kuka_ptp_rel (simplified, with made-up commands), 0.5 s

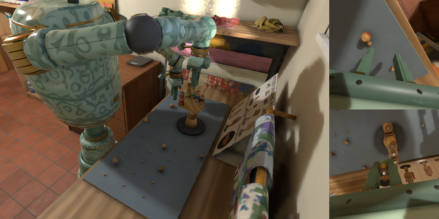R joints 106 -1 -104 68 -102 99 -128, 484 40 262, -1 0 -100, 30 95 0, 17. L joints 49 53 -68 114 95 -106 112, 376 252 63, 0 1 -100, -38 92 1, 41. Torso joints 460. Base. Camera 483 -671 617, -14 81 -58, 98 19 4

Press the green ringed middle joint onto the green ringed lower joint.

R: PTP_REL {A1 0.33, A2 -4.57, A3 -0.02, A4 -5.59, A5 0.81, A6 1.62, A7 -2.22}
R: GRIP(0.9)
L: PTP_REL {A1 -0.03, A2 0.03, A3 0.03, A4 -0.03, A5 -0.01, A6 0.05, A7 -0.09}
